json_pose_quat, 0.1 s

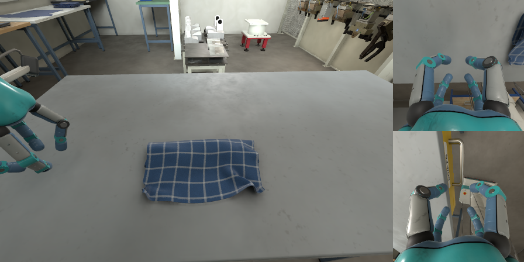R 200 -444 934, 16 2 -99, -78 62 -11, 58, tips 0 -35 124, 36 0 123, 0 36 123, -35 0 124. L 276 273 969, -1 0 -100, 78 -62 -1, 40, tips 0 27 123, 27 0 123, 0 -27 123, -26 0 123. Base. Head 6 45. Camera 157 9 1169, 70 7 -71, 10 -99 0
{"right": {"position": [0.200, -0.444, 0.934], "rotation": [0.075, -0.436, 0.896, -0.028], "gripper": 0.058, "thumb": [0.000, -0.035, 0.124], "index": [0.036, 0.000, 0.123], "middle": [0.000, 0.036, 0.123], "ring": [-0.035, 0.000, 0.124]}, "left": {"position": [0.276, 0.273, 0.969], "rotation": [0.002, -0.900, -0.435, 0.003], "gripper": 0.040, "thumb": [0.000, 0.027, 0.123], "index": [0.027, 0.000, 0.123], "middle": [0.000, -0.027, 0.123], "ring": [-0.026, 0.000, 0.123]}, "base": [0.000, 0.000, 0.000], "head": [0.105, 0.784]}

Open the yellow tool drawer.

{"right": {"position": [0.185, -0.472, 0.921], "rotation": [0.102, -0.435, 0.894, -0.037], "thumb": [0.000, -0.036, 0.123], "ring": [-0.035, 0.000, 0.123]}, "left": {"index": [0.028, 0.000, 0.123]}}
